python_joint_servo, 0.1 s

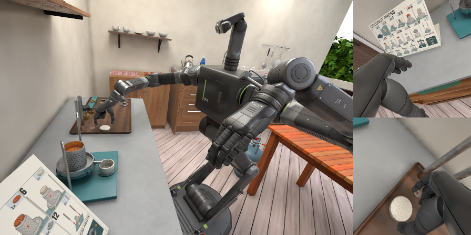R joints 56 61 -59 101 47 -63 46, 536 -333 53, 0 0 -100, 100 -7 0, 46, tips 15 5 125, 15 89 126, 6 44 74, -10 40 66, -22 39 60. L joints 98 93 -62 131 89 -85 38, 343 366 295, 0 0 -100, -100 1 0, 96, tips 15 12 123, 21 -106 124, 4 -106 125, -13 -107 122, -28 -104 102. Torso joints 272. Base. Camera 657 587 535, -50 -76 -42, -86 49 13
right.servo_j([0.972, 1.057, -1.029, 1.761, 0.816, -1.096, 0.796])
right.gripper.move(0.046)
right.move_thumb(0.015, 0.005, 0.125)
right.move_index(0.015, 0.089, 0.126)
right.move_middle(0.006, 0.044, 0.074)
right.move_ring(-0.010, 0.040, 0.066)
right.move_little(-0.022, 0.039, 0.060)
left.servo_j([1.705, 1.628, -1.081, 2.281, 1.547, -1.490, 0.655])
left.gripper.move(0.096)
left.move_thumb(0.015, 0.012, 0.123)
left.move_index(0.021, -0.106, 0.124)
left.move_middle(0.004, -0.106, 0.125)
left.move_ring(-0.013, -0.107, 0.122)
left.move_little(-0.028, -0.104, 0.102)
torso.move(0.272)
base.move(0.000, 0.000, 0.000)

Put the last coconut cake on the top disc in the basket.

right.servo_j([0.961, 1.056, -1.032, 1.755, 0.808, -1.084, 0.798])
right.move_middle(0.006, 0.044, 0.075)
right.move_ring(-0.010, 0.040, 0.067)
right.move_little(-0.021, 0.040, 0.060)
